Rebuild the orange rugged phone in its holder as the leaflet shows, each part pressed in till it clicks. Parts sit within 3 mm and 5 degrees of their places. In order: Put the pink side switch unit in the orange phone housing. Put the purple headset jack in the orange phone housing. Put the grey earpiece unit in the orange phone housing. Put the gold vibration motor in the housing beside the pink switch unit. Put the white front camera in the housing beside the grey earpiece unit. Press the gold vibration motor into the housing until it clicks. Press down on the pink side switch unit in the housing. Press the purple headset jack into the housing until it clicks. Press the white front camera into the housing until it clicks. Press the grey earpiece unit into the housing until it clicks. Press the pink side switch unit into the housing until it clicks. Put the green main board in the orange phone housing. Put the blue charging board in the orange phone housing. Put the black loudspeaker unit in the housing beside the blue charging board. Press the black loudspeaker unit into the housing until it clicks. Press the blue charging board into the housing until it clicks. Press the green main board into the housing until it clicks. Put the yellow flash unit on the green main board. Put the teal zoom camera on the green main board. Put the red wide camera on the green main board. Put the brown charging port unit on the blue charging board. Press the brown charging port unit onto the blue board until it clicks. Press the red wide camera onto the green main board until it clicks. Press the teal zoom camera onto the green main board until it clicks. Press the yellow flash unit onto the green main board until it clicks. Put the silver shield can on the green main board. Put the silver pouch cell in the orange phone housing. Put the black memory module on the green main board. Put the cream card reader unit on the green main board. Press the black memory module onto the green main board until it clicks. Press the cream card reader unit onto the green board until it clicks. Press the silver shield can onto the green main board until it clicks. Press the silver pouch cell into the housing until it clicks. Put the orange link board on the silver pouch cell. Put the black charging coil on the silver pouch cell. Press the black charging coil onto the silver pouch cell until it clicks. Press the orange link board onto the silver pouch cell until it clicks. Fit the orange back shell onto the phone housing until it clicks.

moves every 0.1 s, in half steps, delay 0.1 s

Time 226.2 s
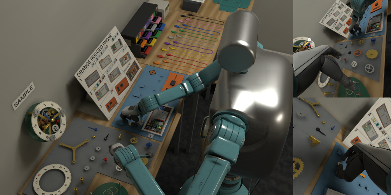C547 R481815495500600500415500553008t518531606i518563608m507543574e564772522 L476777417500600500549500413096t515512623i521394624m504394625e527734337

R499506498
R499504498
R500502500
hold
hold
Rt500505500i501494500
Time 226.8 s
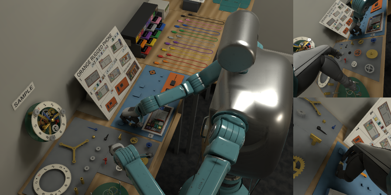C547 R481816495500600500415500553008t518531606i518563608m507543574e564772521 L476777417500600500549500413096t515512623i521394624m504394625e527734337

hold
Ri501494500
Ri501494500
Rt500497499i500499499
Rt500500498i500497497m500500499
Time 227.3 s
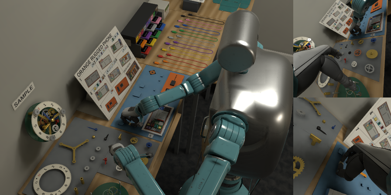C547 R481816495500600500415500553001t518534607i519556609m507543574e564772522 L476777417500600500549500413096t515512623i521394624m504394625e527734337

Rt500502498m500500497
Ri500497499
Rt500503499m500500497
Rm500500497
Ri501496498m500500497
